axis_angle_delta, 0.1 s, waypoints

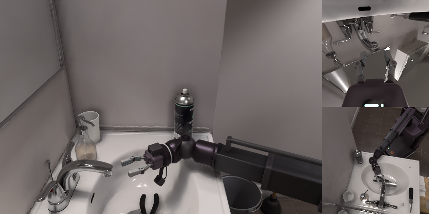R 765 442 924, 23 97 0, -97 22 0, 40. Camera 272 774 1423, 65 -60 -46, -68 -73 0

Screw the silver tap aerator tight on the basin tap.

position: -0.6 -0.4 0.0; rotation: 0.00 0.00 -1.00 6.0
